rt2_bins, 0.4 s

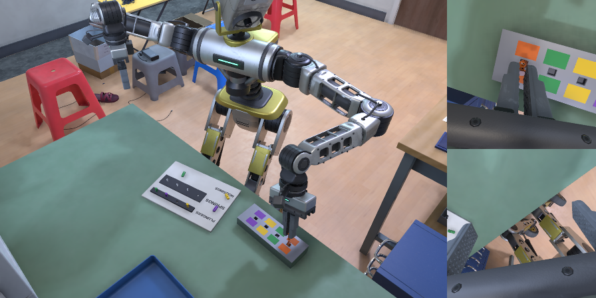R 325 -271 258, 0 0 -100, -68 -74 0, 110. L 500 399 77, 30 17 -94, -25 -94 -25, 7. Base. Camera 1056 518 879, -64 -36 -68, -49 87 -1

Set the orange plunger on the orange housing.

0 128 128 128 128 128 128 0 128 130 125 128 128 127 255 128 128 128
